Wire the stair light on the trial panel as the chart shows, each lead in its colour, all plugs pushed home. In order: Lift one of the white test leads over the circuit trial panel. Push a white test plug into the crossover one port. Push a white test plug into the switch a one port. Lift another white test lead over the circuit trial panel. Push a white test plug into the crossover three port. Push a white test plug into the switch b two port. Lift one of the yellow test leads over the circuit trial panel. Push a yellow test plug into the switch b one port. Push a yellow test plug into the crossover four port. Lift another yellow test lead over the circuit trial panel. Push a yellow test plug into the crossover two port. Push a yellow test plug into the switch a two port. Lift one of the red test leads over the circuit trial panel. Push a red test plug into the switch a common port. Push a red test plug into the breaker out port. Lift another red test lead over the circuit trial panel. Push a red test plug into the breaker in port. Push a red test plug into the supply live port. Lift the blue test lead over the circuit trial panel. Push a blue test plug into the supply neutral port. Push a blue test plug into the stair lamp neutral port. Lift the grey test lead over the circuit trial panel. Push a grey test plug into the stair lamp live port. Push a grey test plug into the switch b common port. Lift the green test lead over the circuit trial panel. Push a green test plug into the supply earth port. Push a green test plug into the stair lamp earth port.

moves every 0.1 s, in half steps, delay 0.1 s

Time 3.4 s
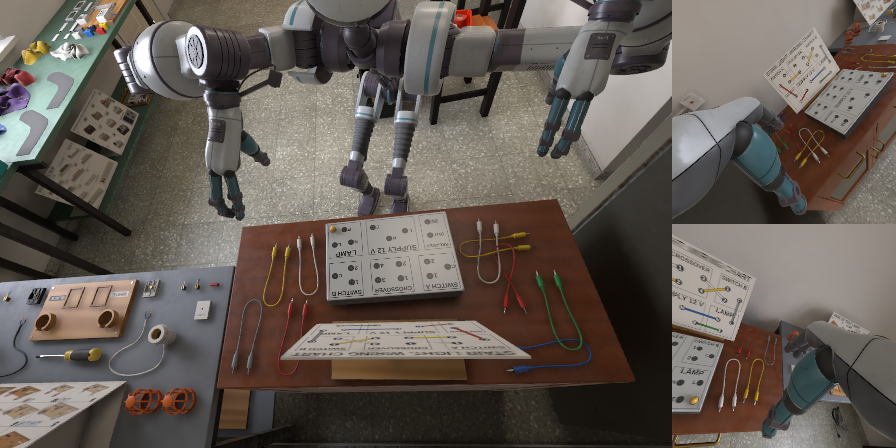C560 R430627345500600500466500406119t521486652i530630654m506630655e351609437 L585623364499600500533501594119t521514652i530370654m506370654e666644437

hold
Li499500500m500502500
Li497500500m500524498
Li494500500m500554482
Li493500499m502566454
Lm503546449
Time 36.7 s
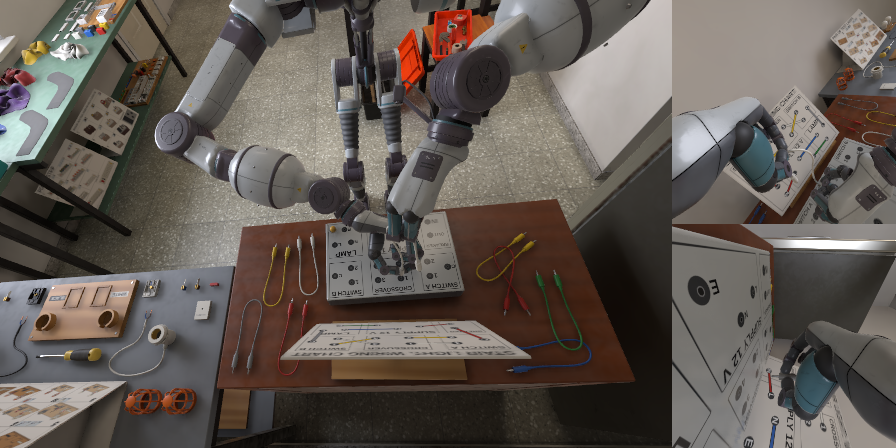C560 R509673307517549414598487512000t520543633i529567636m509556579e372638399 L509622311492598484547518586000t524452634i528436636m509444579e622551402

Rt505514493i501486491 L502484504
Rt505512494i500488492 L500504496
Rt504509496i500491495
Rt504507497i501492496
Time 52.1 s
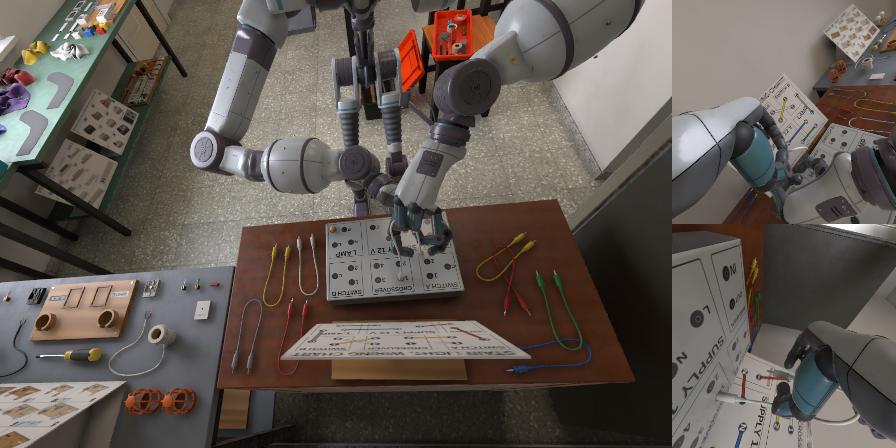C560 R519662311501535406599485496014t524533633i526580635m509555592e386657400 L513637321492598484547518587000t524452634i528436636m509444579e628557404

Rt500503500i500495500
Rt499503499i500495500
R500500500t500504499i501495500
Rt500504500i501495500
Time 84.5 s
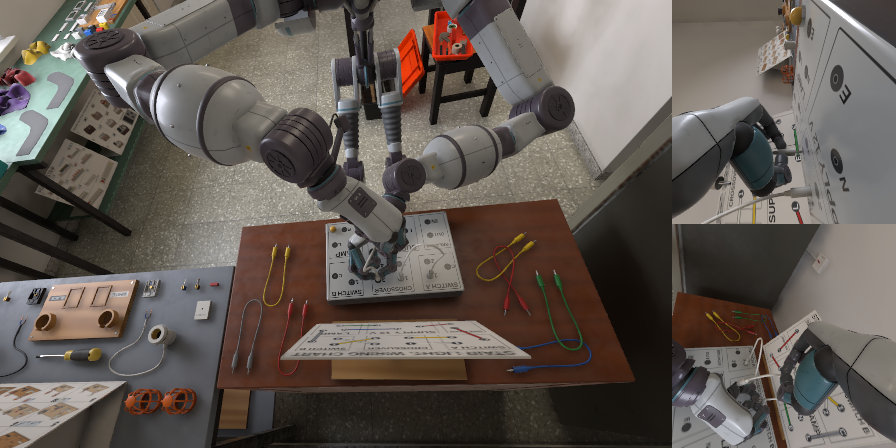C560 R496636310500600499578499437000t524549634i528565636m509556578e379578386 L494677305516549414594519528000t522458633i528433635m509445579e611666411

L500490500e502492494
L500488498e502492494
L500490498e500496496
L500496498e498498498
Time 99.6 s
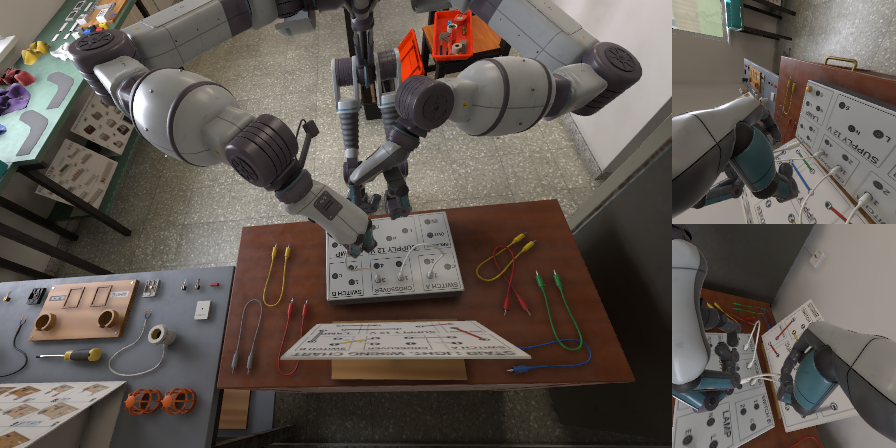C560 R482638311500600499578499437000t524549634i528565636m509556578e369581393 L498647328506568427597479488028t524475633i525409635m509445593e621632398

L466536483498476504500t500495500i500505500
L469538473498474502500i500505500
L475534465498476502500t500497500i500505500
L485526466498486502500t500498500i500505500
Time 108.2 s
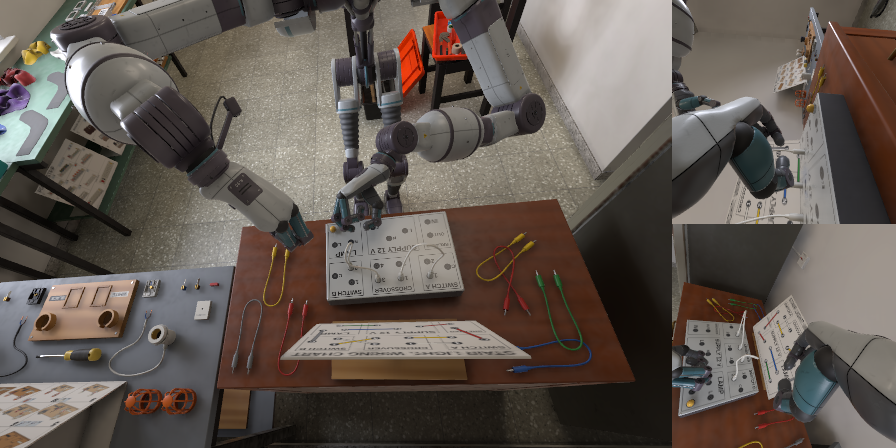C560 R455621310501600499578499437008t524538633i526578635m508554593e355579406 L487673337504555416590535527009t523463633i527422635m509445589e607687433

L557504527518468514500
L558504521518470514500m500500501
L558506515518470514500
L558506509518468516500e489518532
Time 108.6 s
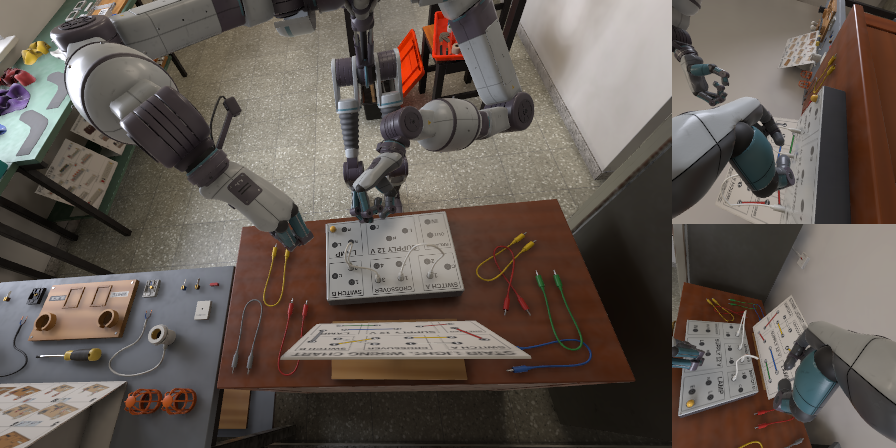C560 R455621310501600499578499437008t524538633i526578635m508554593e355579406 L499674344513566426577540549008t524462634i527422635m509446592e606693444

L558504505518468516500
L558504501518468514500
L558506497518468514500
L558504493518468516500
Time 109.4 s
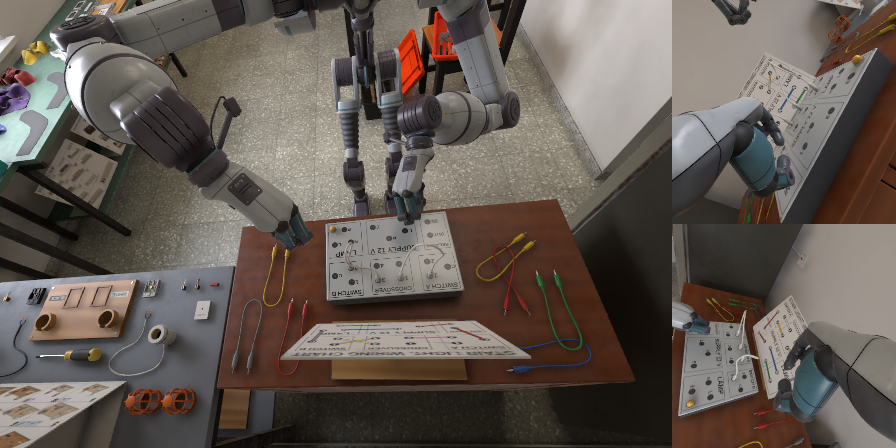C560 R455621310501600499578499437008t524538633i526578635m508554593e355578406 L523676345520586453539537584008t524462634i527422635m509446593e601699452

L561504477518468516500e484502488
L561506473518468514500e480502484
L561504469518470514500
L563506463518470514500
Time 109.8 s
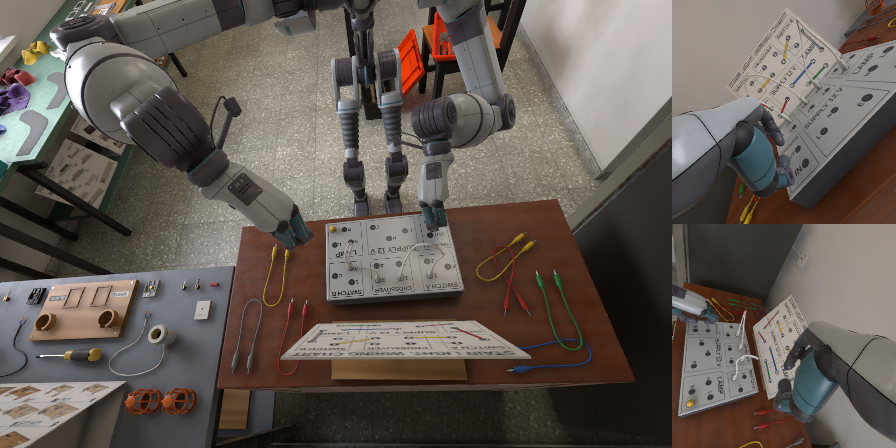C560 R455621310501600499578499437008t524538633i526578635m508554593e355578407 L536678341518593468516529594008t524462634i527422635m509446593e598699450

L563504457518470516500
L561506451518470516500
L561506447518472514500
L561508443518472514500
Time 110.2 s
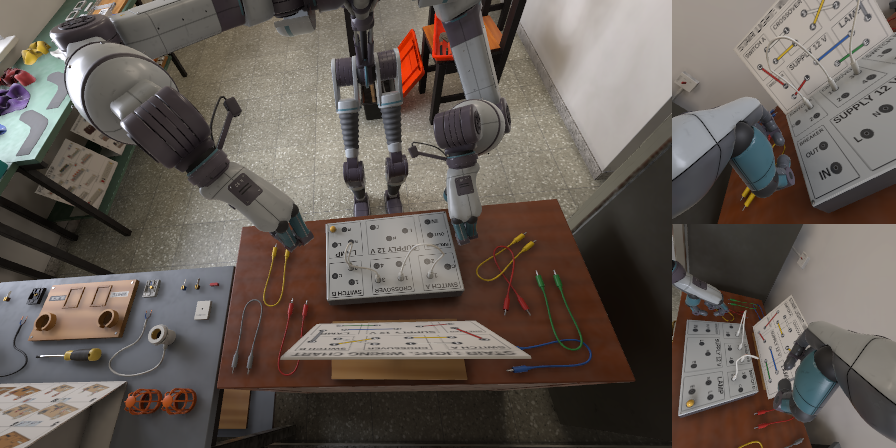C560 R455621310500600499578499437008t524538633i526578635m508554593e355578406 L549679333511598484492517598008t524462634i527422635m509446593e594699444

L561516443516472514500
L553542451514474512500
L541564461510480508500
L522568478506490504500
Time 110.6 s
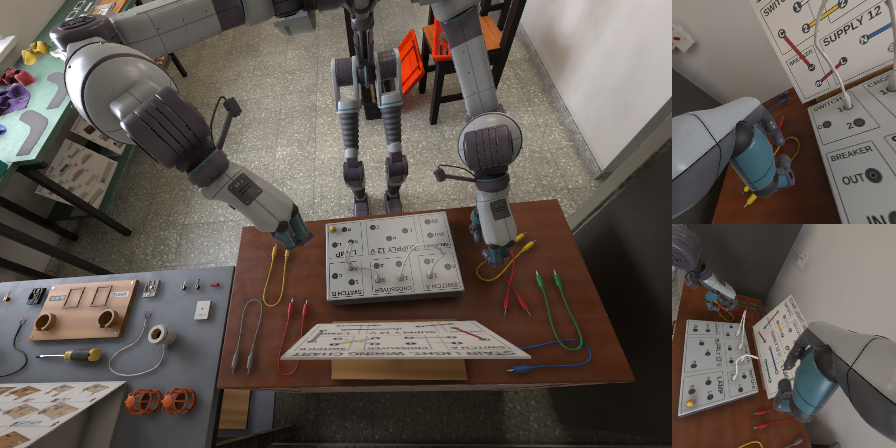C560 R455621310500600499578499437008t524538633i526578635m508554593e355578406 L560684323501600497472503596008t524462634i527422635m509446593e590697436

L506554494
L498532502
hold
L500500500
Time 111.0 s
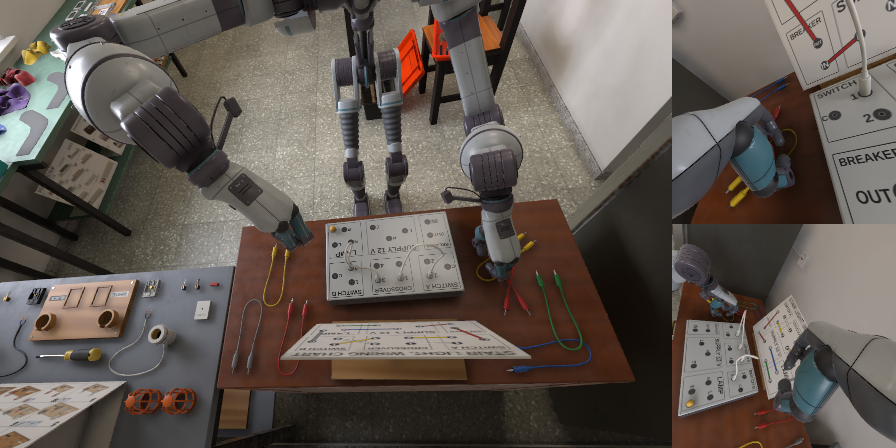C560 R455622310500600499578499437008t524538633i526578635m508554593e355578406 L563695320499600501468499595008t524462634i527422635m509446593e588699439

hold
L500502500498498500500
L504504502498494500500
L506506504498490500500
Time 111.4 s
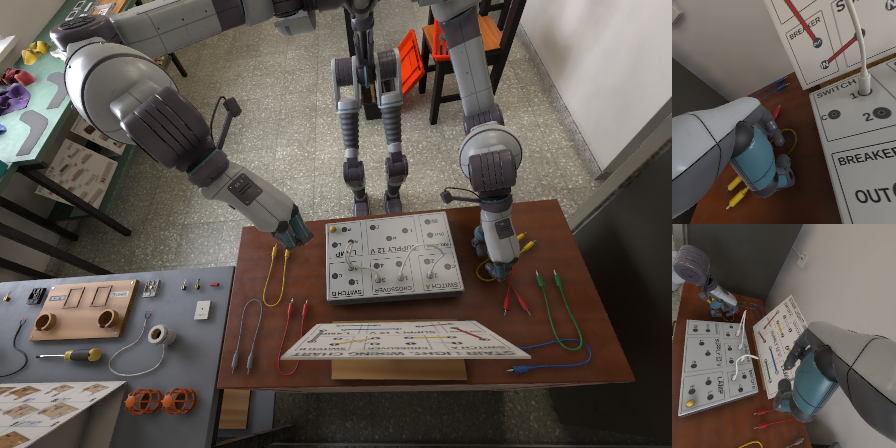C560 R455621310500600499578499437008t524538633i526578635m508554593e355578406 L563695320499600500467500595008t524462634i527422635m509446593e588699439

L506506504500488500500e500504504
L506508504500488498500
L504510502500492498500
L502512502
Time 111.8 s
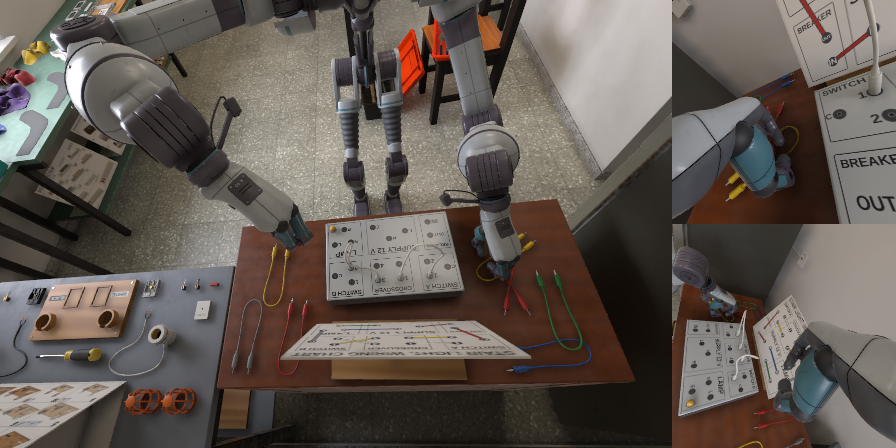C560 R455622310500600499578499437008t524538633i526578635m508554593e355578406 L565696321500600499460501592008t524462634i527422635m509446593e588700440

L500512500
L500512500
L500512500
L500512500
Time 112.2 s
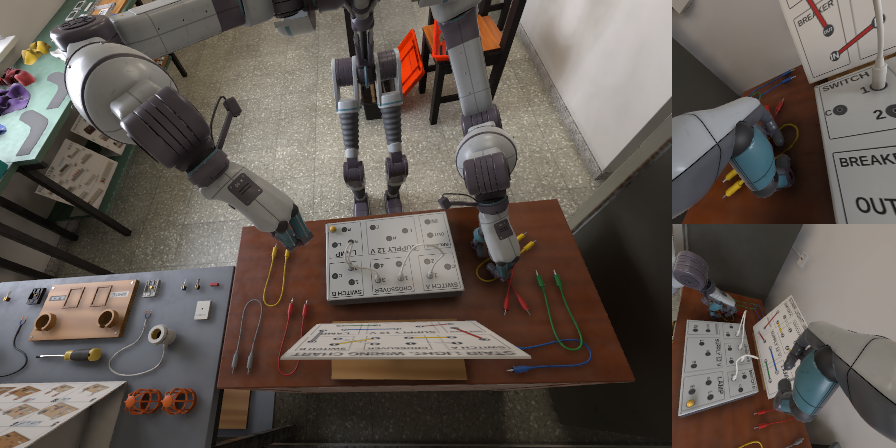C560 R455621310500600499578499437008t524538633i526578635m508554593e355578406 L565698321500600499459501591008t524462634i527422635m509446593e588700441

L500500500i499500501
hold
hold
hold
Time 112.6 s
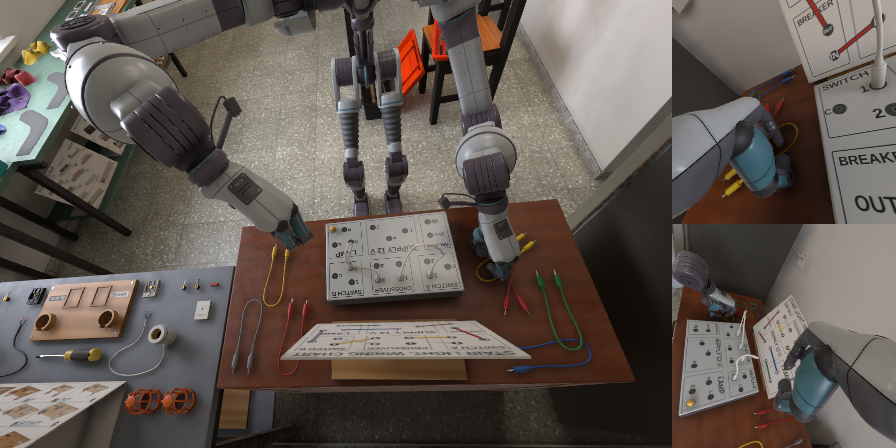C560 R455622310500600499578499437008t524538633i526578635m508554593e355578406 L565698321500600499459501591007t524462633i526422635m509446593e587700442

Li500499501
hold
Lt500497500i500502501
Lt500495500i501505501
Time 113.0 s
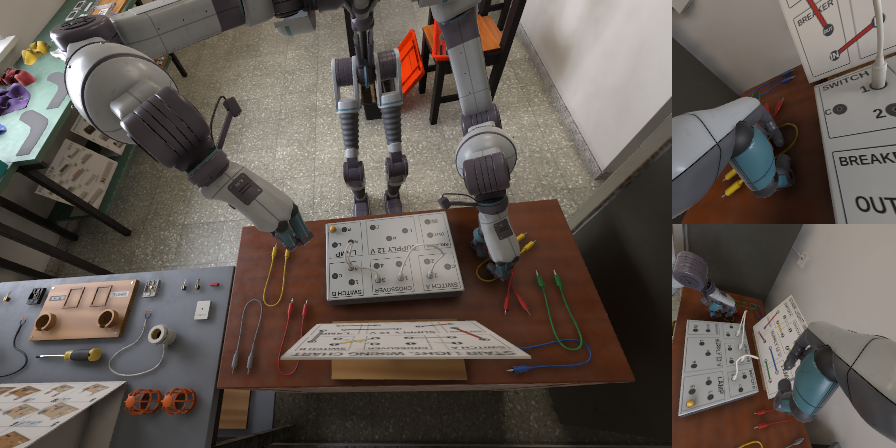C560 R455621310500600499578499437008t524538633i526578635m508554593e355578406 L565698321500600499459501591007t524462634i526422635m509446593e587700442

Lt500495500i501505500
Lt500496500i501505500
Lt500497500i500505500
Lt500497499i500505500
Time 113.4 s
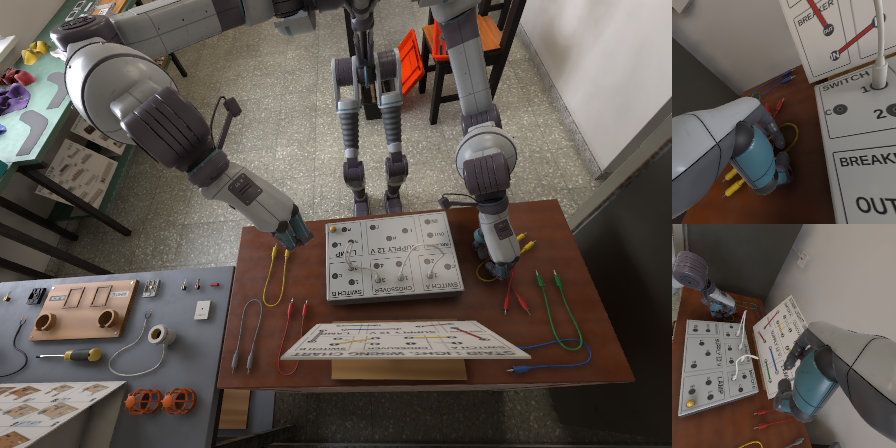C560 R455621310500600499578499437008t524538633i526578635m508554593e355578406 L565698321500600499459501591000t524457634i527428635m509446593e587700442

Lt500496499i500505500
Lt500496500
Lt500496500
Lt500496500i501504500
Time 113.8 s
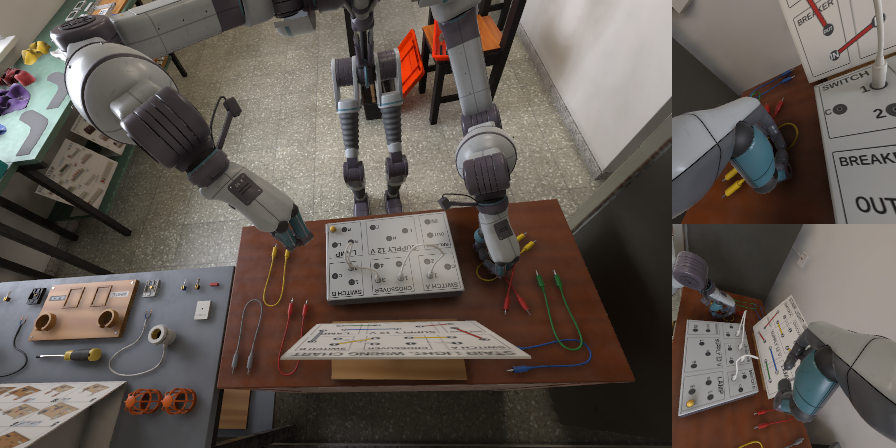C560 R455621310500600499578499437008t524538633i526578635m508554593e355578406 L565698321500600499459501591000t524453633i528434635m509446593e587700442

Lt500496500
Lt500500499i501505499
Lt500494497i500505497m500500499
L500502500t501488493i502511493m500500496
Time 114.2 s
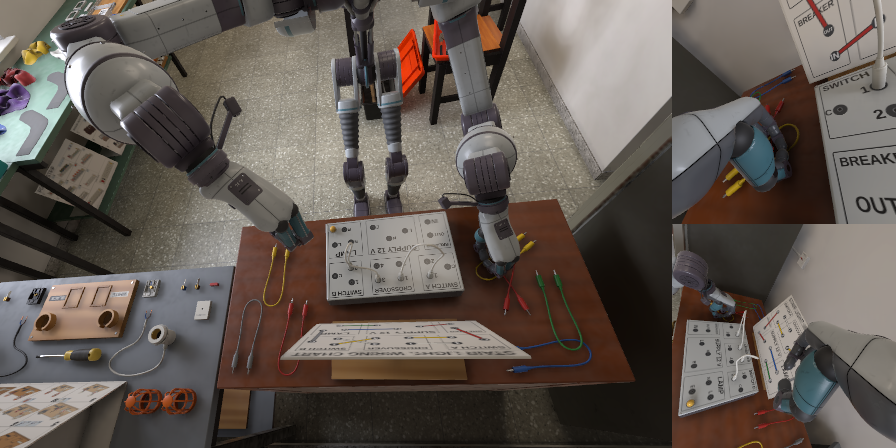C560 R455621310500600499578499437008t524538633i526578635m508554593e355578406 L565698321500600499459501591000t525452634i528435636m509446593e587700441

L500494500t502481490i503515490
L498486498m500500496
L496476494m500500496
L494468494i503516489m500500496
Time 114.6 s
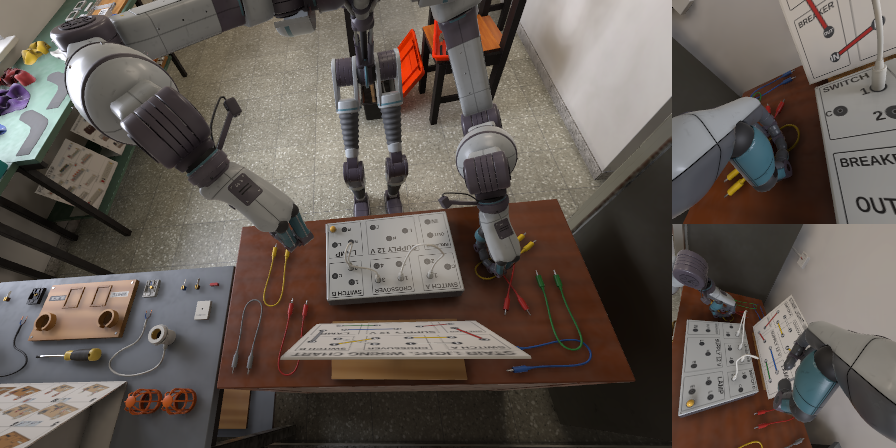C560 R455621310500600499578499437008t524538633i526578635m508554593e355578406 L565697321500600499459501591000t525451634i528435636m509446588e587700441

L494460492m500500496
L492452490m500500496
L490446490m500500496
L490438490m500500496
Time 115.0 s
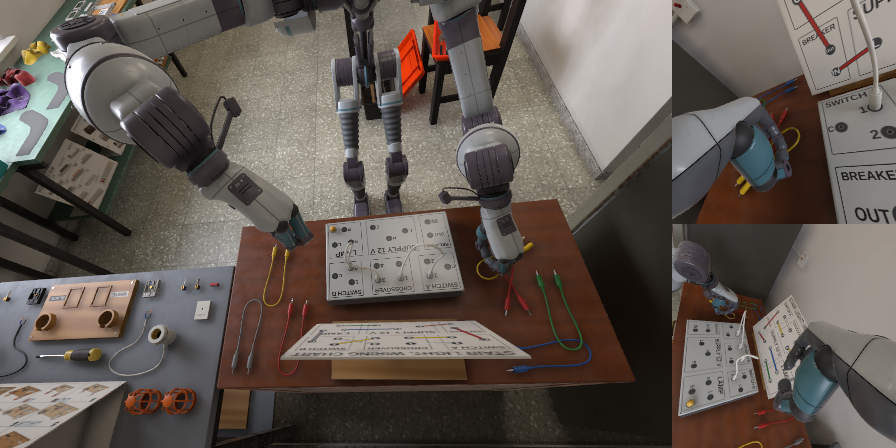C560 R455621310500600499578499437008t524538633i526578635m508554593e355578406 L563689319500600499459501591000t524451634i528435636m509446583e586698435

L490428490m500499497
L492422490
L492422492m500499499
L494422494e499464448
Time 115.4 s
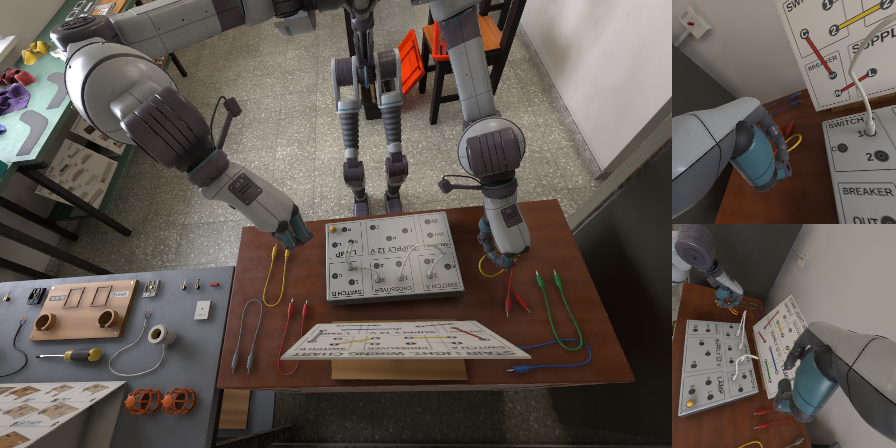C560 R455621310500600499578499437008t524538633i526578635m508554593e355578406 L561675317500600499459501591000t524451634i528435636m509445579e585693426

L496420496e501462448
L498426498
L500444500
L502460500
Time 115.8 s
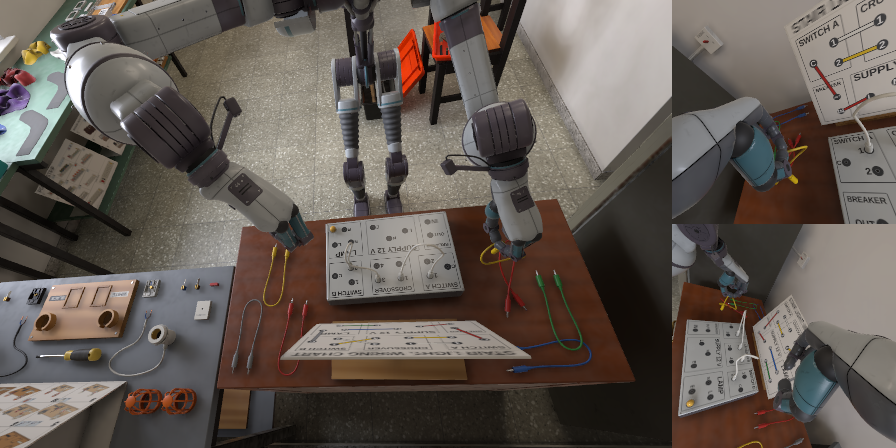C560 R455622310500600499578499437008t524538633i526578635m508554593e355578406 L560659317500600499459501591000t524451634i528435636m509444579e584686415

L500466500e520474480
L500464498e582444480
L504458502e623416479
L510448504e627400479
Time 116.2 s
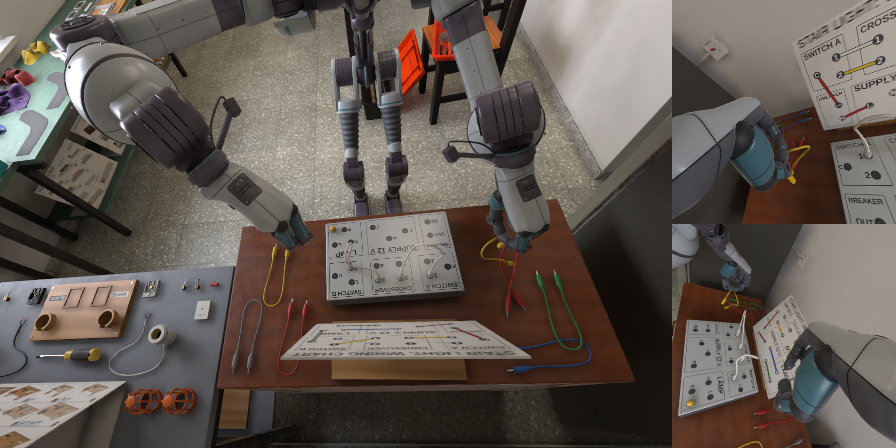C560 R455621310501600499578499437008t524538633i526578635m508554593e355578406 L560651317500600499459501591000t524451634i528435636m509444579e591679411

L508442506e603402478
L506444504e578412482
L502454504e554432487
L502460502e540446491
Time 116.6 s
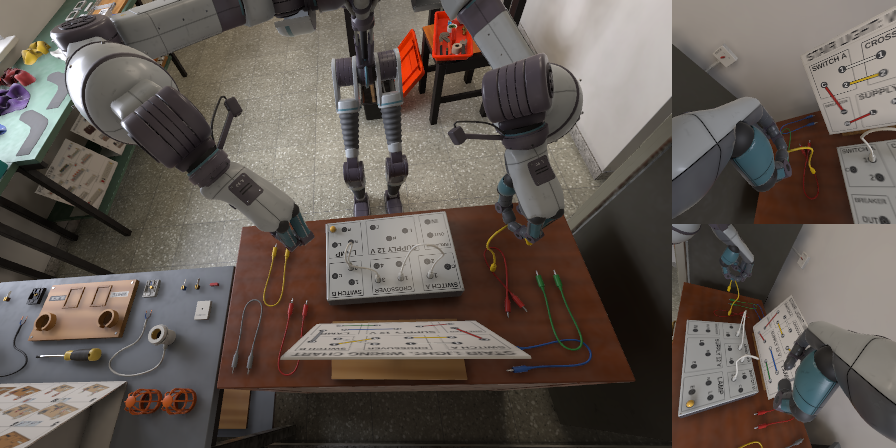C560 R455622310500600499578499437008t524538633i526578635m508554593e356579406 L562640318501600499459502591000t524451634i528435636m509444579e612659406

L502472502e528460495
L504478502e522470496
L502486502e514480498
Le508492500
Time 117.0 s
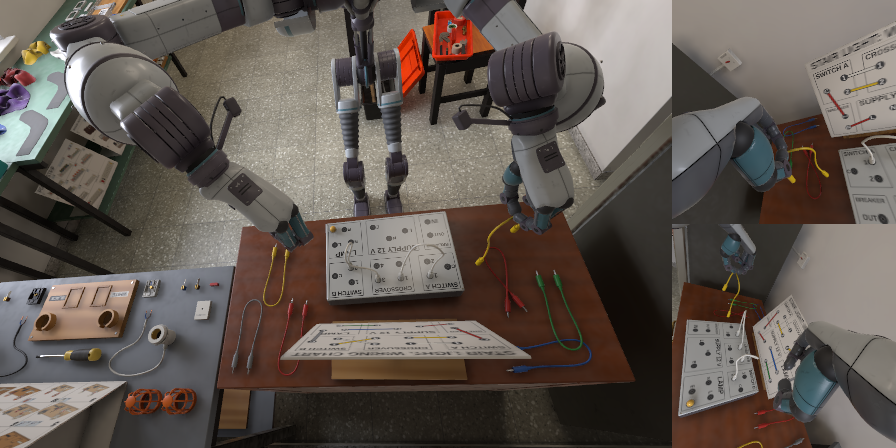C560 R455621310500600499578499437008t524538633i526578635m508554593e355578406 L562634318501600499459501591000t524451634i528435636m509444579e619650405

L498498500500500502500
hold
hold
hold
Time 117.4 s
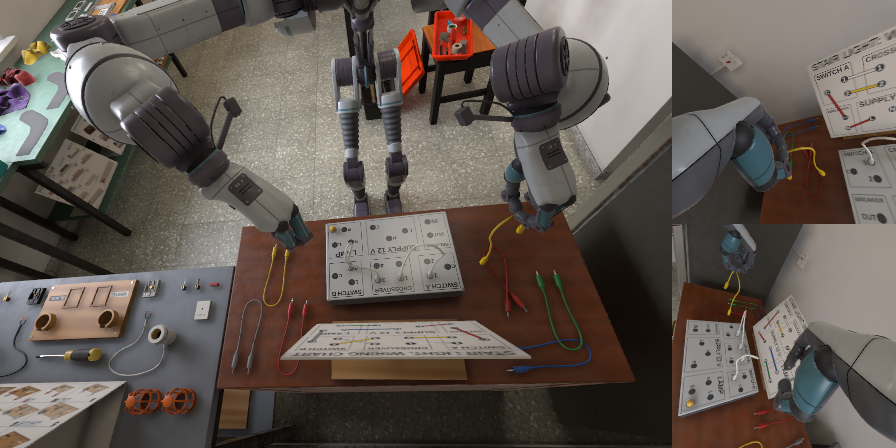C560 R455622310500600499578499437008t524538633i526578635m508554593e355578406 L562633319500600499459501591000t524451634i528435636m509444579e620648405

hold
hold
hold
hold
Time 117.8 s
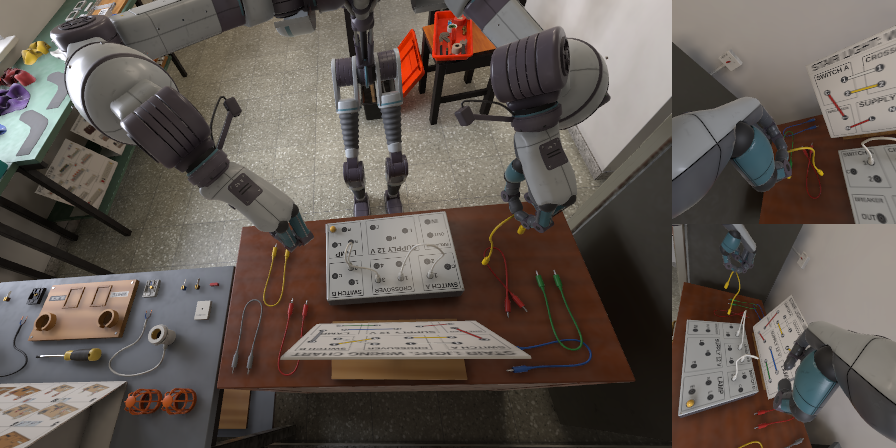C560 R455621310500600499578499437008t524538633i526578635m508554593e355578406 L562633319500600499459501591000t524451634i528435636m509444579e620649405

hold
hold
hold
hold
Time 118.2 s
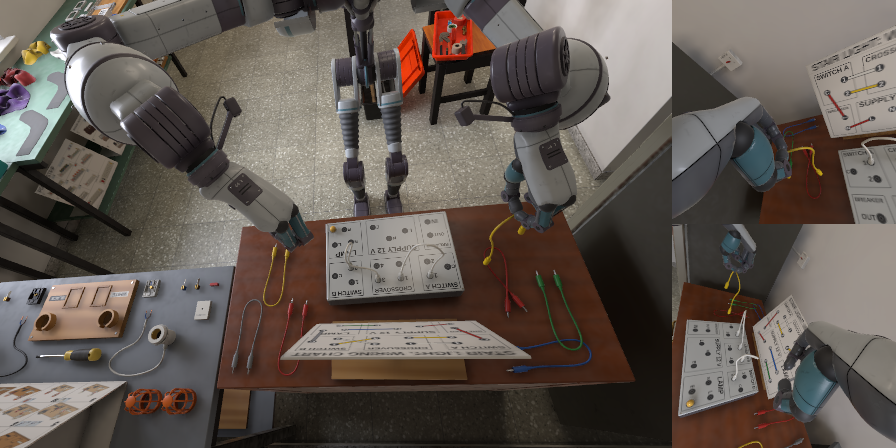C560 R455621310500600499578499437008t524538633i526578635m508554593e355578406 L562633319500600499459501591000t524451634i528435636m509444579e620649405

hold
hold
R502508506492494502500t500496500i500504500 L492498502e504490496
R502516510486488502500t500493501i499507500 L482498504500498498500e508478492
